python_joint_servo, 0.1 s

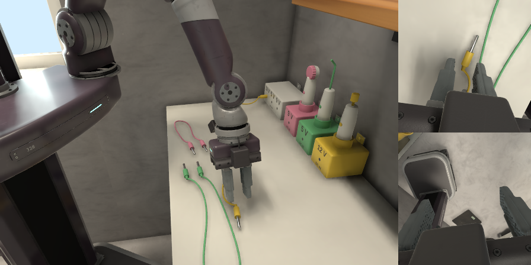R joints 40 -1 12 129 0 40 -40, 262 -358 261, 0 0 -100, 0 -100 0, 94. L joints -9 28 50 76 33 17 -77, 483 81 59, 17 -19 -97, -82 -57 -3, 28. Torso joints 737. Base. Camera 584 -338 477, -35 78 -52, 92 38 -4
right.servo_j([0.698, -0.017, 0.201, 2.252, 0.000, 0.705, -0.699])
right.gripper.move(0.094)
left.servo_j([-0.165, 0.483, 0.865, 1.330, 0.579, 0.304, -1.345])
left.gripper.move(0.028)
torso.move(0.737)
base.move(0.000, 0.000, 0.000)

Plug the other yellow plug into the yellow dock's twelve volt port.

right.servo_j([0.697, -0.016, 0.201, 2.251, 0.000, 0.706, -0.697])
left.servo_j([-0.157, 0.484, 0.891, 1.297, 0.605, 0.324, -1.416])
